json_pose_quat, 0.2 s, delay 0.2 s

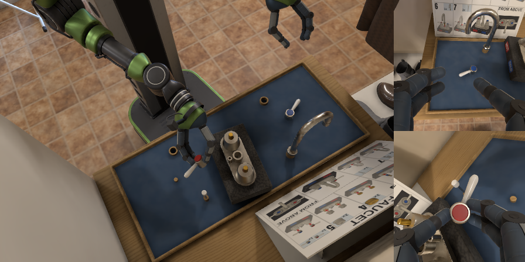R 550 -200 117, 69 -38 -61, -70 -57 -43, 19, tips 0 -18 144, 12 18 147, -12 18 146. L 491 203 210, 73 -21 -65, -28 -96 0, 39, tips 0 28 145, 12 -27 147, -12 -27 147. Base. Camera 833 -324 914, -40 19 -90, 63 76 -12
{"right": {"position": [0.550, -0.200, 0.117], "rotation": [0.016, -0.770, 0.463, -0.440], "gripper": 0.019, "thumb": [0.000, -0.018, 0.144], "index": [0.012, 0.018, 0.147], "middle": [-0.012, 0.018, 0.146]}, "left": {"position": [0.491, 0.203, 0.210], "rotation": [0.058, 0.899, -0.126, 0.416], "gripper": 0.039, "thumb": [0.000, 0.028, 0.145], "index": [0.012, -0.027, 0.147], "middle": [-0.012, -0.027, 0.147]}, "base": [0.000, 0.000, 0.000]}

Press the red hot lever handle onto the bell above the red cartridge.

{"right": {"position": [0.575, -0.143, 0.151], "rotation": [0.165, -0.858, 0.207, -0.441], "gripper": 0.004, "thumb": [0.000, -0.008, 0.141], "index": [0.012, 0.007, 0.143], "middle": [-0.012, 0.011, 0.144]}, "left": {"gripper": 0.038, "index": [0.012, -0.028, 0.147]}}
